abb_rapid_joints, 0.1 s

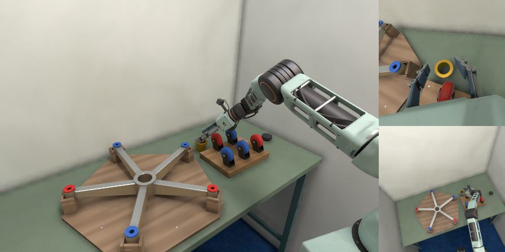R joints -12 71 -33 65 97 55 73, 793 94 79, 49 53 -69, 73 -68 0, 78. Torso joints 352. Base. Camera -143 488 647, 84 -29 -46, -32 -95 1
MoveAbsJ [-11.9,71.3,-33.0,64.6,96.7,54.7,72.6], vmax, fine, tool0;
g_MoveTo 78.0;
Set_torso [352.5];
Set_base [0.0,0.0,0.0];

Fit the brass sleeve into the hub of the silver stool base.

MoveAbsJ [-11.2,73.0,-32.0,63.9,97.6,53.9,71.2], vmax, fine, tool0;
